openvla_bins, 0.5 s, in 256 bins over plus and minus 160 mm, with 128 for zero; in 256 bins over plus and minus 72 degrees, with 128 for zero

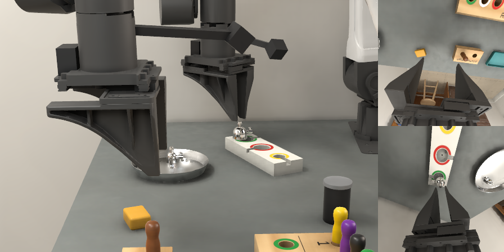R 81 -22 983, 2 96 27, -69 21 -70, 18. L -33 26 624, 3 96 29, -5 29 -96, 75. Camera 308, -1 -96 -27

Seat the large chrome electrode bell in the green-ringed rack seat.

130 135 130 128 127 128 61 128 128 128 128 128 128 255
